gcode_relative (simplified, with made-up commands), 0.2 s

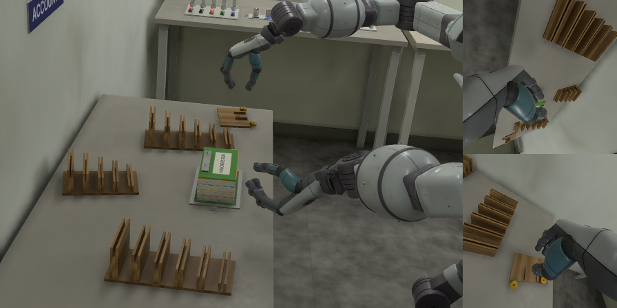R 718 -514 135, 2 0 -100, 99 -14 2, 34, tips 21 31 153, 34 85 154, 9 85 155. L 655 164 151, 80 -59 12, -19 -5 98, 22, tips 21 -37 153, 30 -80 155, 6 -79 155. Base. Camera 710 1671 907, 1 -91 -42, -100 -5 8

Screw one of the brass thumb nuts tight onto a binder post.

T1 G91 G1 X-7.0 Y-43.8 Z-8.0 A0.4 B-0.4 C-0.9 S33.4
